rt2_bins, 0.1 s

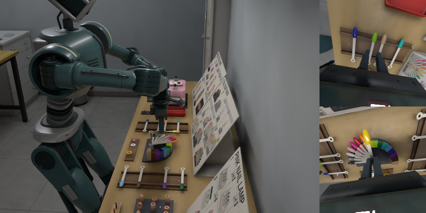R 379 12 105, 1 0 -100, 11 -99 0, 8. L 351 232 73, 1 0 -100, 100 -1 1, 20. Base. Camera 486 -1242 781, -8 91 -41, 100 8 -1

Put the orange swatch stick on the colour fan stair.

0 128 128 126 128 128 128 255 128 128 128 128 128 128 209 128 128 128
